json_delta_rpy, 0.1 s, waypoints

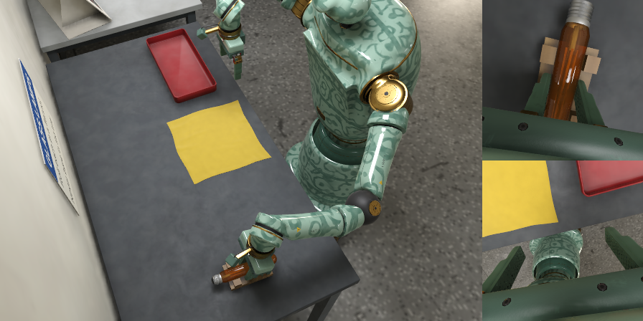R 450 -150 169, 0 0 -100, 0 -100 0, 110. L 654 455 28, 26 -1 -97, -3 -100 0, 33. Base. Camera 833 832 1149, -22 -52 -82, -92 39 0

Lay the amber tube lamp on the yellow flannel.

{"right": {"position": {"x": 0.2, "y": 0.5, "z": -1.8}, "rotation": {"roll": -0.2, "pitch": 0.4, "yaw": -2.5}}, "left": {"position": {"x": -0.9, "y": -2.1, "z": 8.8}, "rotation": {"roll": -0.3, "pitch": -0.1, "yaw": 0.4}, "grip": 0.25}, "base": {"forward": -0.3, "left": -0.2, "turn_left": 0.0}}
